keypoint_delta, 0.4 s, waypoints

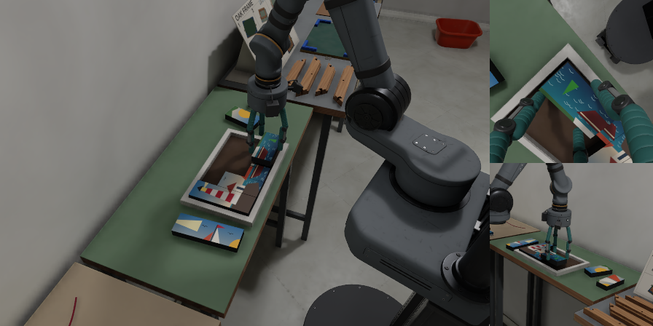R 51 692 767, -1 100 0, 93 1 -37, 77. Base. Camera 756, 0 71 70, 100 1 0

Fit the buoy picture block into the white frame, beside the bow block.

R500512503505501496497499500 B500500500
